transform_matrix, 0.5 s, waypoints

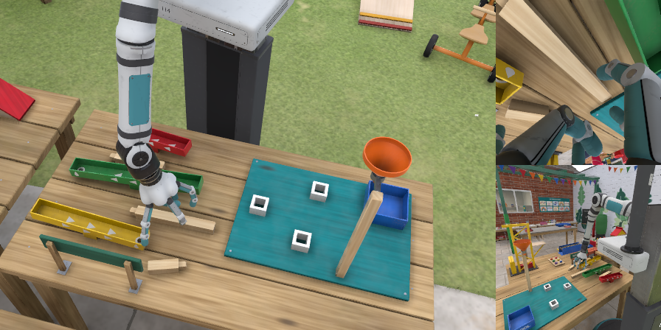R 524 177 86, -10 30 -95, -19 93 31, 68, tips 0 28 100, 48 -16 147, 32 44 147, -25 35 147, -110 -35 131. Base. Camera 1098 620 1193, -58 -24 -78, -45 89 6
matrix: -0.977 -0.190 -0.098 0.524 -0.211 0.930 0.300 0.177 0.034 0.313 -0.949 0.086; gripper: 0.068; thumb: 0.000 0.028 0.100; index: 0.048 -0.016 0.147; middle: 0.032 0.044 0.147; ring: -0.025 0.035 0.147; little: -0.110 -0.035 0.131
base: 0.000 0.000 0.000

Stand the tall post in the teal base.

matrix: -0.965 -0.251 -0.071 0.510 -0.261 0.932 0.251 0.170 0.003 0.261 -0.965 0.068; gripper: 0.067; ring: -0.025 0.034 0.147; little: -0.111 -0.036 0.130
